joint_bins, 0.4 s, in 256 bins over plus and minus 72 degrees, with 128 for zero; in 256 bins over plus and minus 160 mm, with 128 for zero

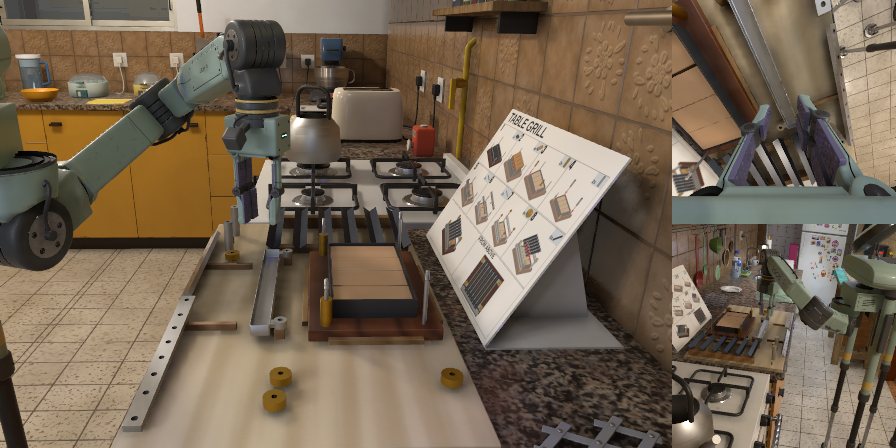R joints -57 109 58 115 -122 -107 -125, 581 -45 130, 0 -1 -100, -82 57 -1, 33. Torso joints 580. Base. Camera 481 -860 401, 25 91 -34, 97 -26 1

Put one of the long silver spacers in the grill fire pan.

95 126 125 137 125 130 161 69 128 128 128 128
